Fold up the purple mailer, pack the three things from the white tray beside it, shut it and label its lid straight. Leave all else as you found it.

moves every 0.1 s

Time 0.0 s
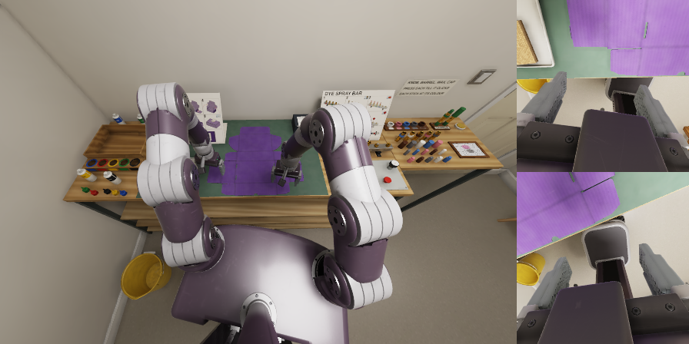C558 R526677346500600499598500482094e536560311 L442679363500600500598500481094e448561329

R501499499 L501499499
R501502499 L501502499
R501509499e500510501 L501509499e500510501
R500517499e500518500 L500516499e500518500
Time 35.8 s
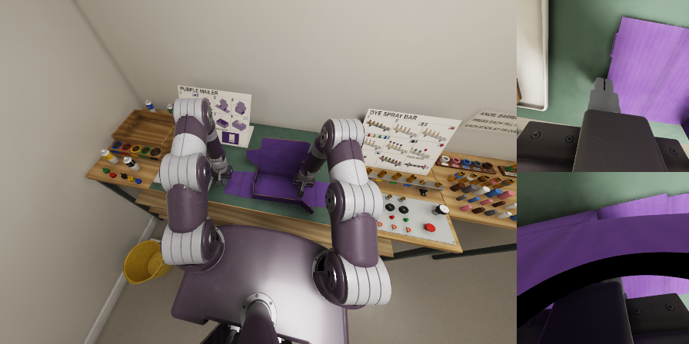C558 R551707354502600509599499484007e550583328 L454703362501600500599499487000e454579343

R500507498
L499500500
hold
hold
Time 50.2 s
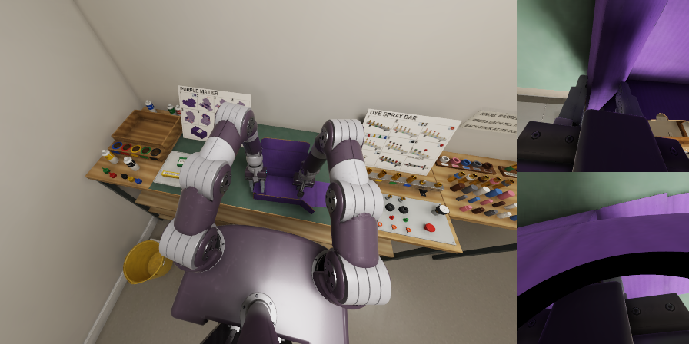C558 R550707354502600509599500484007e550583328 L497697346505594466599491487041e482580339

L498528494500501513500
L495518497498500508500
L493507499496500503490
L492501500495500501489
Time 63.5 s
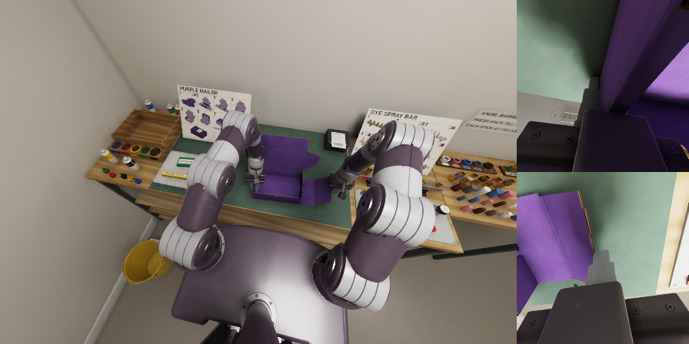C558 R587693342500600500599500487000e575573313 L492704347495592462599500486013e484588341

R521517496
R519538497
R511532498 L500500499
hold
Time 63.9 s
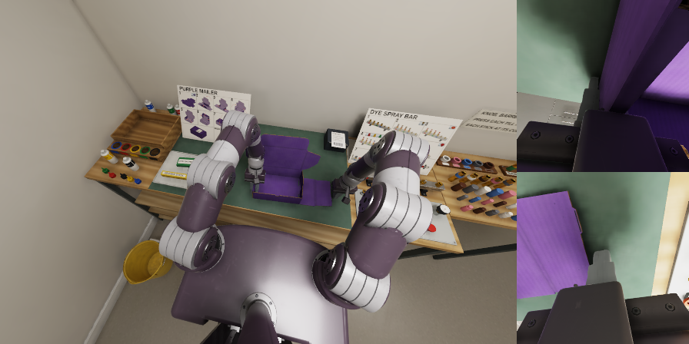C558 R593704341499600500599501487000e581582315 L492704347495592462599500487013e483588341

R499500499
hold
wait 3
R500499499
hold
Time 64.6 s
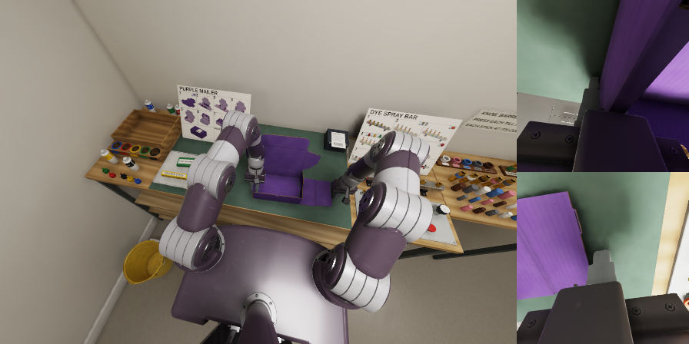C558 R593704341500600500599501487000e581583315 L492704347495592462599500487013e484588341

hold
hold
R496504501501500506500 L499503498
R492507502501500512500 L499505498
R492505503501500511500
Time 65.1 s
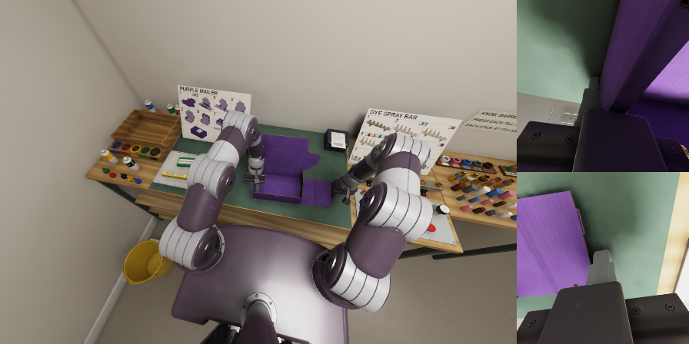C558 R592706342491600501599509487000e584585316 L492704347495592462599500486013e484589341

R493499502501500508500
R493493501502500508500
R493489500502500510500
R491486499502500514500
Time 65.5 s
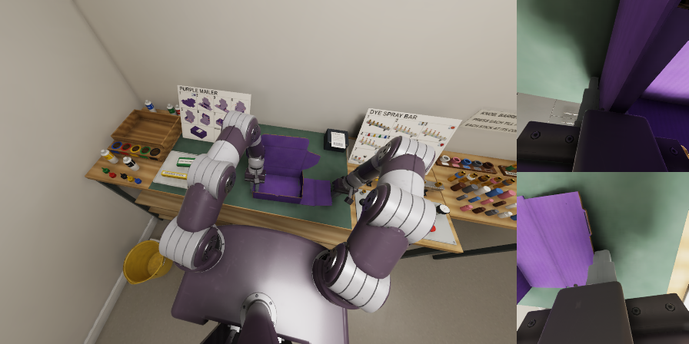C558 R589704343478598503597522487000e586585314 L492704348494592462599500486013e484589341

R488484499502500517500
R483484500502500518500
R478486500502499518500
R477488501502499516500
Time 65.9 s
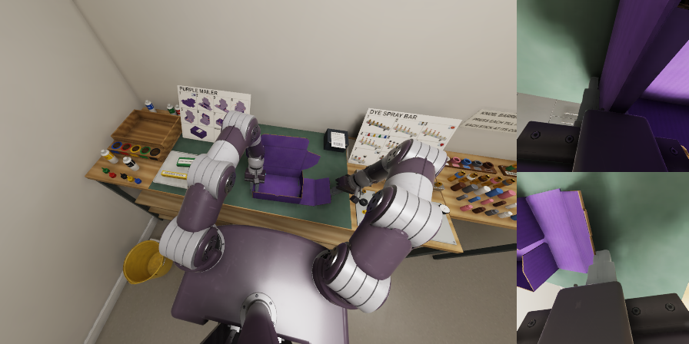C558 R584697343455589507588546489000e590585311 L492704348494592462599500486013e484589342

R479491500501499514500
R482495501501500510500
R484501500
R487511500500500500500
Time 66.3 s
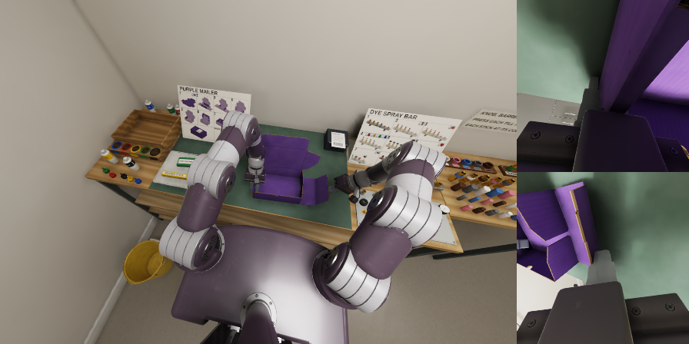C558 R577695344443582508581558490000e591587311 L492704348494592462599500486013e484589341

R489520499499500498500
R492523499499500497500
R495521499500500496500 L499505497
R497513499
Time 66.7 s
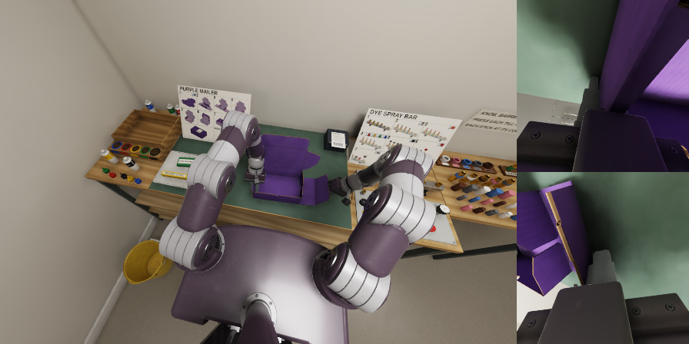C558 R574704344446584507583554489000e589593314 L492704347494593463599500486013e484588341

R498503500500500498500
R496493500
R493487501
R491483501
